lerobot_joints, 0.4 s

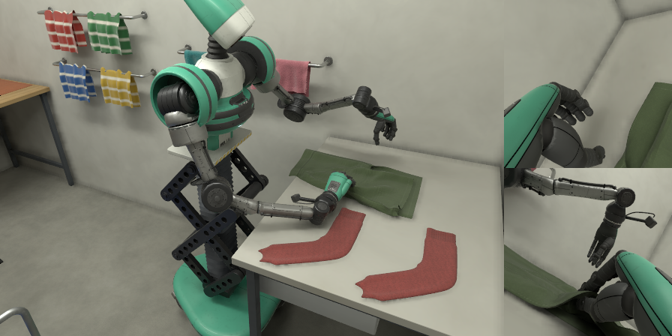R joints 23 8 -38 68 124 -54 -108, 428 137 232, 9 85 -52, 7 51 85, 0, tips 16 39 125, 22 51 126, 9 52 126, -12 47 122, -28 49 109. L joints 27 34 -17 106 0 -103 66, 520 356 327, 4 8 -100, -58 -81 -9, 45, tips 15 -16 125, 21 -77 125, 4 -77 125, -12 -78 122, -27 -80 109. Torso joints 291. Base. Camera 705 -1031 976, -42 76 -50, 89 46 -4
{"right_j1.pos": 22.7, "right_j2.pos": 7.9, "right_j3.pos": -38.5, "right_j4.pos": 67.8, "right_j5.pos": 123.7, "right_j6.pos": -54.2, "right_j7.pos": -108.4, "right_grip.pos": 0, "right_thumb_x.pos": 15.6, "right_thumb_y.pos": 38.9, "right_thumb_z.pos": 125.4, "right_index_x.pos": 21.7, "right_index_y.pos": 51.3, "right_index_z.pos": 126.0, "right_middle_x.pos": 8.6, "right_middle_y.pos": 52.1, "right_middle_z.pos": 125.6, "right_ring_x.pos": -12.5, "right_ring_y.pos": 46.8, "right_ring_z.pos": 122.0, "right_little_x.pos": -27.8, "right_little_y.pos": 49.2, "right_little_z.pos": 108.8, "left_j1.pos": 27.4, "left_j2.pos": 34.2, "left_j3.pos": -17.0, "left_j4.pos": 106.3, "left_j5.pos": -0.2, "left_j6.pos": -102.7, "left_j7.pos": 65.6, "left_grip.pos": 47, "left_thumb_x.pos": 14.7, "left_thumb_y.pos": -16.5, "left_thumb_z.pos": 124.5, "left_index_x.pos": 20.7, "left_index_y.pos": -76.8, "left_index_z.pos": 125.3, "left_middle_x.pos": 4.2, "left_middle_y.pos": -76.7, "left_middle_z.pos": 125.0, "left_ring_x.pos": -12.2, "left_ring_y.pos": -77.7, "left_ring_z.pos": 121.8, "left_little_x.pos": -26.9, "left_little_y.pos": -79.8, "left_little_z.pos": 109.1, "t1.pos": 291.3, "forward.pos": 0.0, "left.pos": 0.0, "turn_left.pos": 0.0}

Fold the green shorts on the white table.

{"right_j1.pos": 22.9, "right_j2.pos": 7.0, "right_j3.pos": -38.1, "right_j4.pos": 65.7, "right_j5.pos": 124.1, "right_j6.pos": -55.4, "right_j7.pos": -109.9, "right_grip.pos": 0, "right_thumb_x.pos": 21.7, "right_thumb_y.pos": 86.6, "right_thumb_z.pos": 95.7, "right_index_x.pos": 17.5, "right_index_y.pos": 24.4, "right_index_z.pos": 112.0, "right_middle_x.pos": 4.8, "right_middle_y.pos": 38.5, "right_middle_z.pos": 117.7, "right_ring_x.pos": -12.5, "right_ring_y.pos": 47.1, "right_ring_z.pos": 121.9, "right_little_x.pos": -27.8, "right_little_y.pos": 49.6, "right_little_z.pos": 108.7, "left_j1.pos": 27.4, "left_j2.pos": 34.2, "left_j3.pos": -17.0, "left_j4.pos": 106.3, "left_j5.pos": -0.2, "left_j6.pos": -102.7, "left_j7.pos": 65.6, "left_grip.pos": 47, "left_thumb_x.pos": 14.8, "left_thumb_y.pos": -16.0, "left_thumb_z.pos": 124.5, "left_index_x.pos": 20.7, "left_index_y.pos": -77.4, "left_index_z.pos": 125.3, "left_middle_x.pos": 4.4, "left_middle_y.pos": -76.8, "left_middle_z.pos": 125.1, "left_ring_x.pos": -12.2, "left_ring_y.pos": -78.1, "left_ring_z.pos": 121.7, "left_little_x.pos": -27.0, "left_little_y.pos": -80.1, "left_little_z.pos": 109.2, "t1.pos": 291.3, "forward.pos": 0.0, "left.pos": -0.1, "turn_left.pos": 0.0}
